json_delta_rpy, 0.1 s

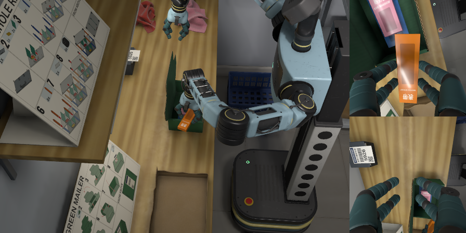R 527 -219 1070, 13 -1 -99, -99 4 -13, 30, tips 19 -23 131, 19 23 131, -19 23 131, -19 -23 131. L 446 109 930, 8 -2 -100, -92 38 -8, 34, tips 19 25 131, 19 -25 131, -19 -25 130, -19 26 131. Base. Camera 372 1148 2235, 8 -62 -78, -100 -9 -3

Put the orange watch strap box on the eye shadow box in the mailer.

{"right": {"position": {"x": -0.1, "y": -0.3, "z": 0.0}}, "left": {"position": {"x": 2.4, "y": -25.8, "z": -5.4}, "rotation": {"roll": 0.0, "pitch": 0.0, "yaw": 4.4}, "grip": 0.17}}
